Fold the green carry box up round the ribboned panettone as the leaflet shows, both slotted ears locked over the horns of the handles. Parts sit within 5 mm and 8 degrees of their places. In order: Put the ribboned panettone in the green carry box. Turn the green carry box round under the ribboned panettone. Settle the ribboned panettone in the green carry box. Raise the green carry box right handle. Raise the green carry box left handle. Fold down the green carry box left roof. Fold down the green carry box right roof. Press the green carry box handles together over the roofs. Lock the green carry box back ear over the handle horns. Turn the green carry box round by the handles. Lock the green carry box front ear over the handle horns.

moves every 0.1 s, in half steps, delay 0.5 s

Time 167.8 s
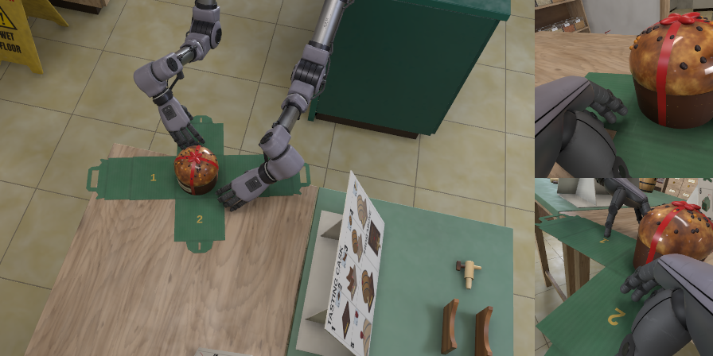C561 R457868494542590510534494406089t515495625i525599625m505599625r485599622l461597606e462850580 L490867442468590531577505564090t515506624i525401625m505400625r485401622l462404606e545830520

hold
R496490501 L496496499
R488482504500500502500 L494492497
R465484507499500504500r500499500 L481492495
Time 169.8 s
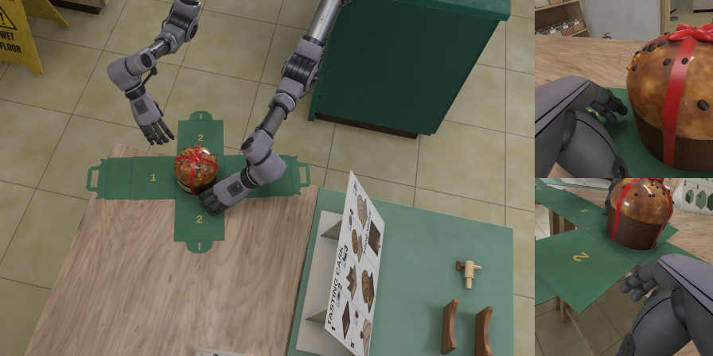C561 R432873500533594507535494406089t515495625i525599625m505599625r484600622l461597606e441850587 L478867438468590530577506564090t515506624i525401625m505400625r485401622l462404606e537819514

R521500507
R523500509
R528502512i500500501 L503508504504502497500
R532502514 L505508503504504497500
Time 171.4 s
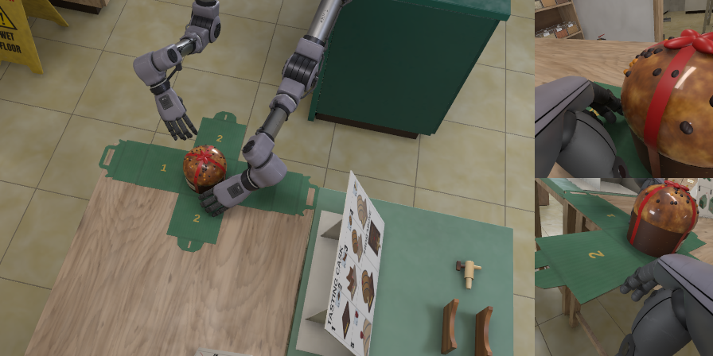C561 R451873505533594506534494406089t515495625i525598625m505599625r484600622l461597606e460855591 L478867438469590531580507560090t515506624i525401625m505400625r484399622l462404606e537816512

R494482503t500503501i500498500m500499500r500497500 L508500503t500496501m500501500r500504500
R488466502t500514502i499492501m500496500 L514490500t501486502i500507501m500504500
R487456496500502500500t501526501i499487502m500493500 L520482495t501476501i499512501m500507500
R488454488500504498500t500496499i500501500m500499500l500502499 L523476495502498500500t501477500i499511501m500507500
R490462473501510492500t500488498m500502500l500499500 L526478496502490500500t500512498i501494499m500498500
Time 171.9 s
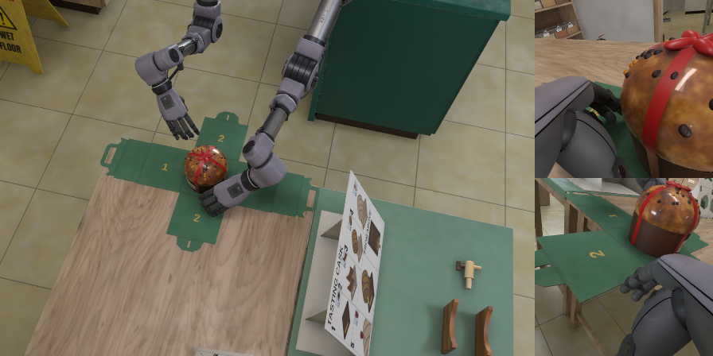C561 R452873505533594507534494406089t515495625i525599626m505599625r484600622l461597606e462855591 L478867438469590531580507560090t515506624i525401625m505401625r484400622l462404606e537815512

R490474461502518488500l500499500 L521484503504484501500i501490499
R489482451502526486500l500498501 L516488510505480503500
R492488445502530484500l500498501 L512488510505476503500
R493492436501532482500 L510490513506474503500
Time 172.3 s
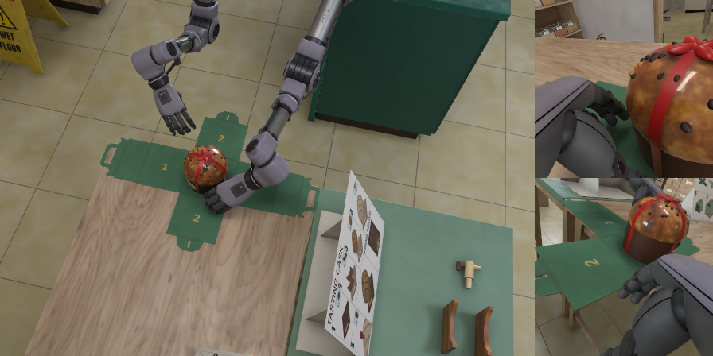C561 R450866505533594506534494406063t515513626i524588627m505593625r485597622l462596606e459854590 L481865437469590532579505560063t516487626i524412626m505407625r485403622l463408608e538816512

R495494434501532482500l500501500 L508494513506474501500
R495496432502530484500l500501500 L508494513504474501500
R496498428502530484500l500501500 L506496515505474503500
R502498425502532484500 L504498516505476503500
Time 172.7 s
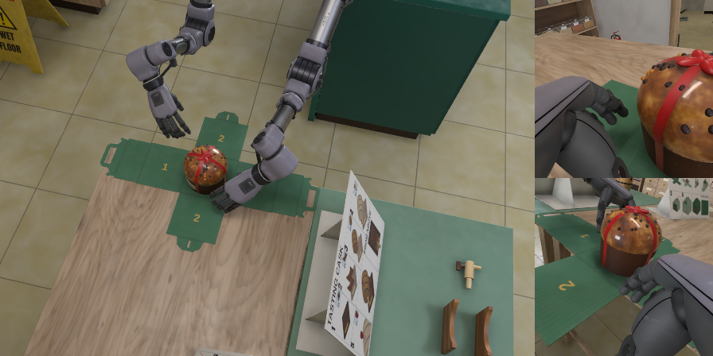C561 R448860496542591502519493402084t515497625i525596626m505597625r485597622l462595607e456852584 L485861438464589530571505570084t515502624i525404626m505403625r485404622l463408608e541824516

R506500426502532484500 L502498516504476501500
R511502424502530484500 L500500516506476501500
R514504427500526486500 L496502517504478501500
R520504443499520490500 L490502514502486502500
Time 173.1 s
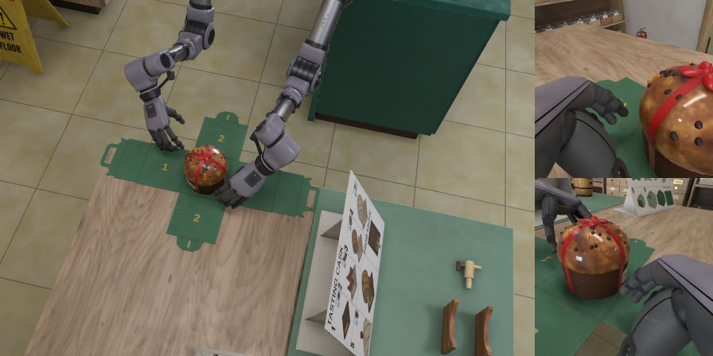C561 R447859481554584493496494400085t515497625i525596626m505597625r485597622l462595607e456848578 L487859441457587525555503583085t515503624i525403626m505403625r485404622l463408608e542832524

R525506462499512496500l500501500 L484504512502492502500
R529508478500506498500 L477506511
R526506486 L475508510
R515504494 L483504506
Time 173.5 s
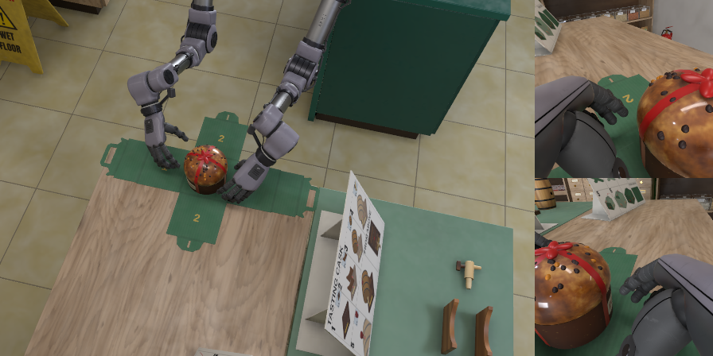C561 R449859465561577482474498404085t515497625i525596626m505597625r485597622l462595607e459844569 L487859444452585520540500592085t515503624i525403626m505403625r485404622l463408608e540838532

hold
hold
hold
L500502500
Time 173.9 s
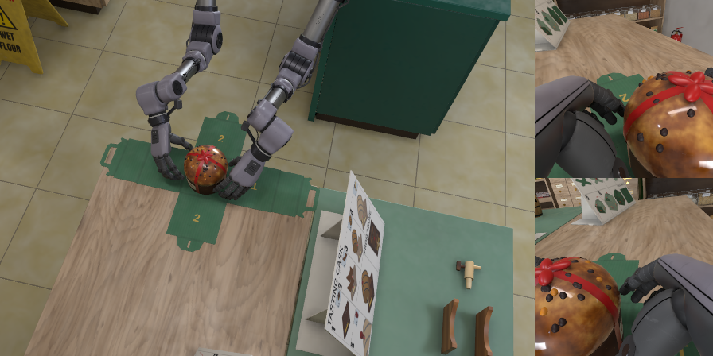C561 R454860457563574477466499406085t515497625i525596626m505597625r485597622l462595607e464840564 L483860446450585518534500594085t515503624i525403626m505403625r485404622l463408608e536839536

R502500500 L496502501
R504500499
R504500499 L496500501
R504500499 L496500503
R504500497 L494500503t500499500
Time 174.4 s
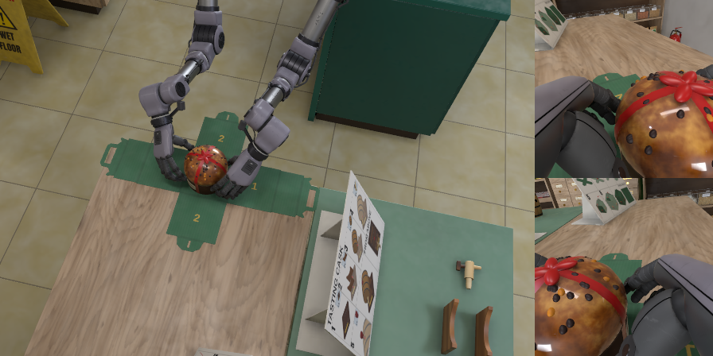C561 R455860457563574477466499406085t515497625i525596626m505597625r485597622l462595606e465840564 L482860447450585518535500594085t515503624i525403626m505403625r485404622l463408608e535839537

R504500499 L496500503
R508500501 L501500504i500501500
R510502503 L505500505
R512502502i500499500 L507500505t501499501
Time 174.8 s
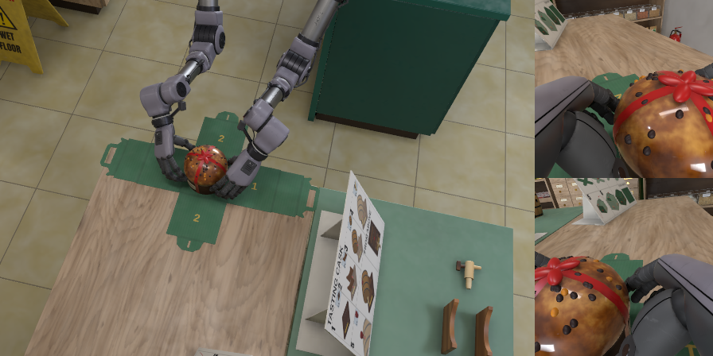C561 R456860456563574477466499406085t515497625i525597626m505597625r485597622l462595606e466840564 L481860447450585519535500594086t515504624i525403626m505403625r485404622l463408608e535839537

R512502502 L505500503i500502500
R510502503t502501500 L502500502t502499501
L502500502500500500500i500503500
Rt502502500i500498500 Lt502498500
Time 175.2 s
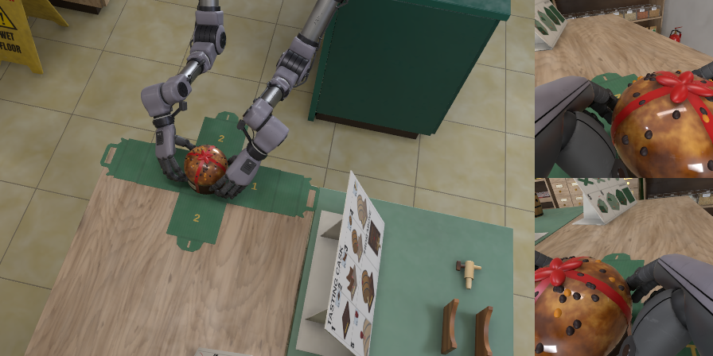C561 R457860456562575477466499406086t514496624i525597626m505597625r485597622l462595606e467840564 L481860448450585518535500594086t514504624i525402625m505403625r485404622l463408608e534839537

R506500499 Lt502497500
Li500503501
R504500499t503502501i500498500
Ri500497500
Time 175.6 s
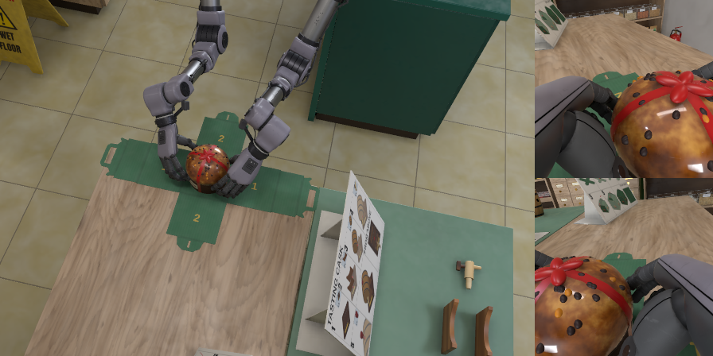C561 R458860457562575477466499406086t514496624i525598625m505597625r485597622l462595606e468840564 L482860448450585519534500594086t514504625i525403625m505403625r485404622l463408608e535840538

R496500503t503500501i500500501m500503500r500502500l500502499 L506498499t502500501i500500501m500497500r500497500l499494498
R481500507 L519498493
R467500513i500501501r500502500 L533500487i500500501m500498500
R460500514t499499500i500501500 L540500484t499501500i500499500
R467500513 L533500489
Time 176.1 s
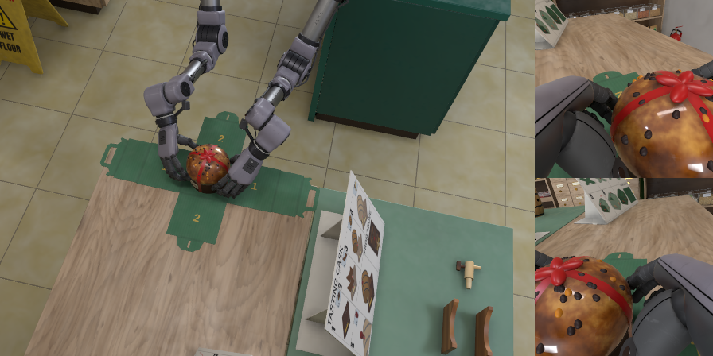C561 R458860457562575477466499406086t514496624i525597625m505597625r485597622l462595606e468840564 L483860448450585519534500594086t515504624i525403625m505403625r485404622l463408608e535840538

L516500496
hold
Rt499500500
L500500498
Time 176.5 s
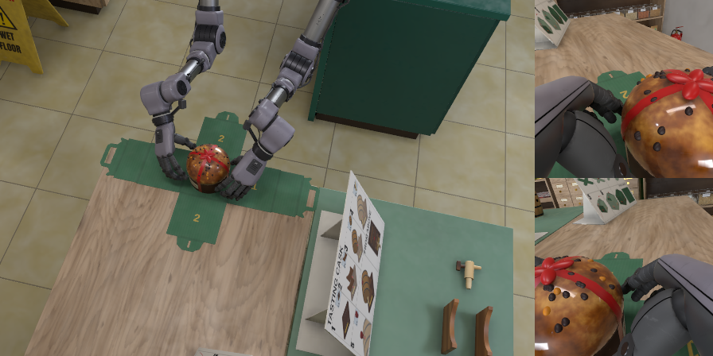C561 R455860458563574477466499406088t517496625i525598626m505599625r485599622l461597606e465841565 L486860447450585518534500594088t516504625i525402626m505401625r485401622l461403606e538841537

R486496504498500502500t500503500i500498500m500497500r500498500l500501500 L516496500498500500500t500498500i500502500m500504500r500503500
R462488515497498505500t500506500i499494500m500493500r501494500l500499501 L542488500494502499500t500495500i500505500m500507500r501507500l501502501
R447486526491494509500t500509500i499491500m500490500r501491500l501495502 L561486506488504500500t500492499i499508499m500510500r501510500l501505502
R450490529484488514500t500510500i499490500m500489500r501490500l502492503 L560490512480508501500t500491499i499509499m500510500r501510500l501507503
R454492533476484519500t500510500i499490500m500489500r501490500l502493503 L559494518474510500500t500491500i499510500m500510500r501510500l501506503
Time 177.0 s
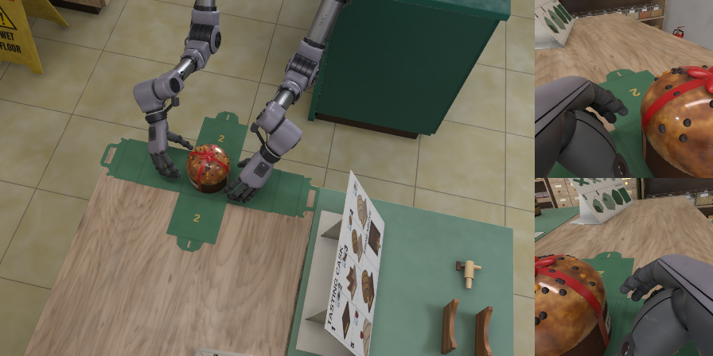C561 R451860460563574477466499406089t515494625i525599626m505599625r485599622l461597606e462842566 L491860445450585518534500594089t515505625i525401626m505401625r485401622l461403606e541841535

R456496534474484520500t500510500i499490500m500489500r501490500l501493502 L557498520472510500500t499490500i499510500m500511500r501510500l502507502
R454496533475482522500t500509500i499491500m500495500r501491500l502492501 L560498522472510500500t500489500i499505500m500505500r500505500l502509501
R456498532475482522500t500502500i500497500m500495500r500495500l502491500 L558500522472512500500t500497500i500505500m500505500r500505500l502509500
R456500534475482522500t500502500i500497500r500497500l501496500 L557500520470512500500t500497500i500504500m500503500l501504500
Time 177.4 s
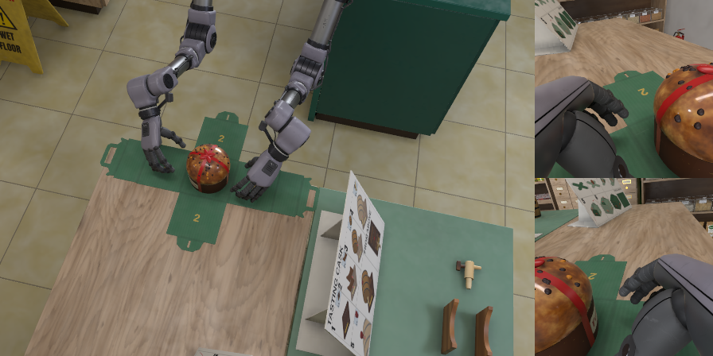C561 R444858463560576475468495405077t515501625i525592626m505593625r485593622l462596606e457843569 L498858445451586515536504593077t515500625i525407626m505408625r485408622l462405607e547844536

R455502537473484522500t500499500m500499500l501496500 L560502522470512500500i500502500m500501500r500503500l501504500
R457504536474484520500t500509499i499493499m500498500 L558504522470510500500t501484498i499507499m500504499
R454504535474484520500t500500499i500500499m500499500l500499500 L558504522470510500500t500499500i500501500m500501500
R452504535475482522500t500502500i500500499l500499500 L558504522470510500500t500494499i500504500m500502500
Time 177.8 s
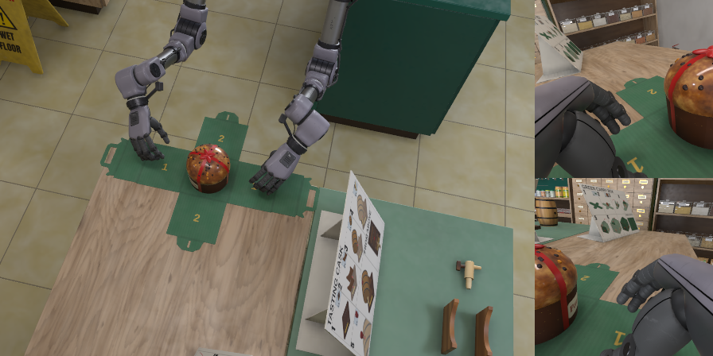C561 R434857470552580469482474405051t515513625i523579626m505580625r486580622l464585610e448847577 L511857449451587501542523588053t515488625i524419625m505420625r486419622l464415610e561850543

R453506537475482522500t500499500i500503500 L562506522470512500500t499506500i500498500m500499500
R455508537475484522500 L561508520472512500500t500504500i500498500m500499500
R453508537475484522500 L561508520470510500500
R456512532476484519500 L555512519472510502500
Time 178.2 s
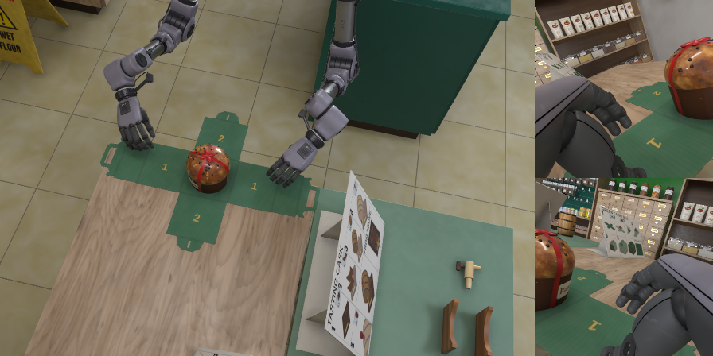C561 R424857477543581459500455411046t515516625i523575626m505577625r486578622l465578610e437849588 L523857453451586485550542576043t515482624i523423625m505423625r487423622l465422610e580854552

R463520525478486515500 L542520514476508503500
R474532514483490508500 L529530504482506504500
R486542504488496502500 L514542500489502506500
R495542495490500497500 L501546494493500505500
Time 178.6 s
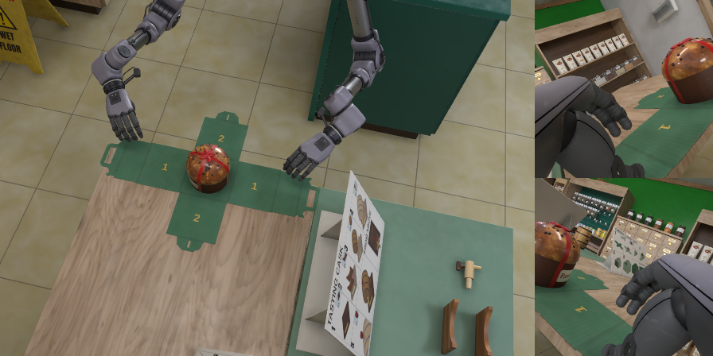C561 R414858484535578449520440422044t515517624i523576625m505576625r487577622l465578610e424847599 L536858457450581470555557561043t515482624i523424625m505424625r487423622l466423610e603849560

R502538488494500497500 L493538491497502505500
R505526477 L485526482499502504500
R509512466498500498500 L480512473498500502500
R511504462 L475502467
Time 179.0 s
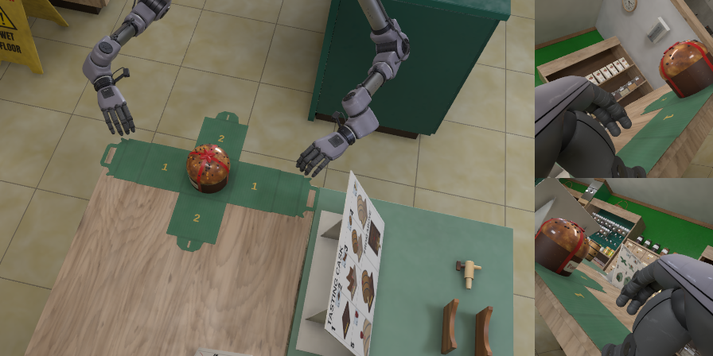C561 R406862489532573440534432435044t515517624i523577625m505576625r487577622l466578610e416843605 L545862460446574459557568546045t515483624i523423625m505423625r487423622l466423610e619841563

R511500460 L473500469
R508498469 L481500476
L490500487
R502500498
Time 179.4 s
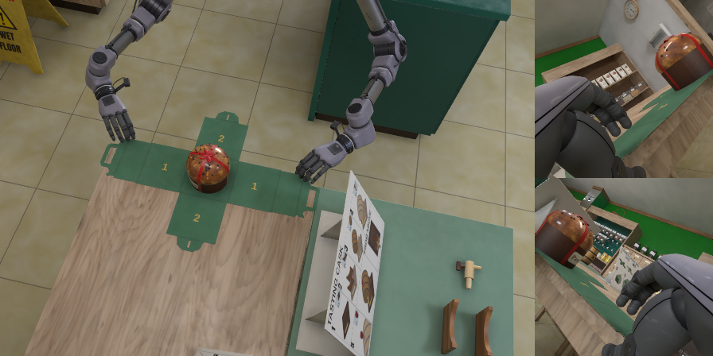C561 R406870487533570436533428439044t515517624i523577625m505576625r487577622l466578610e418843601 L544870457443570456555572543045t515483624i523423625m505423625r487423622l466423610e615843562

hold
hold
hold
R501476496500498500500t500498500i500502500m500502500r500501500l500501500 L495476497t500502500i500498500m500498500r500498500l500498500
